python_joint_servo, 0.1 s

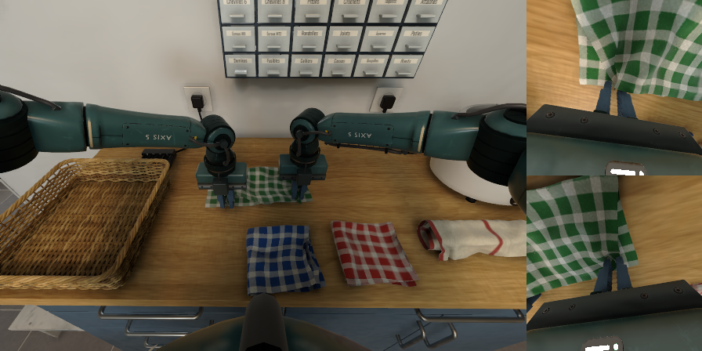R joints 91 21 -106 77 -86 75 -125, 530 -93 915, 1 0 -100, 0 -100 0, 9. L joints 96 23 -113 86 -83 70 -119, 499 95 914, 0 1 -100, 0 -100 -1, 12. Torso joints 424. Base. Head 0 42. Camera 113 0 1358, 74 0 -67, 0 -100 0
right.servo_j([1.588, 0.362, -1.848, 1.339, -1.496, 1.304, -2.173])
right.gripper.move(0.009)
left.servo_j([1.680, 0.393, -1.975, 1.496, -1.443, 1.223, -2.076])
left.gripper.move(0.012)
torso.move(0.424)
base.move(0.000, 0.000, 0.000)
head.move(0.001, 0.733)

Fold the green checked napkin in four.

right.servo_j([1.585, 0.362, -1.845, 1.326, -1.487, 1.312, -2.188])
right.gripper.move(0.013)
left.servo_j([1.679, 0.400, -1.977, 1.499, -1.445, 1.222, -2.080])
left.gripper.move(0.018)
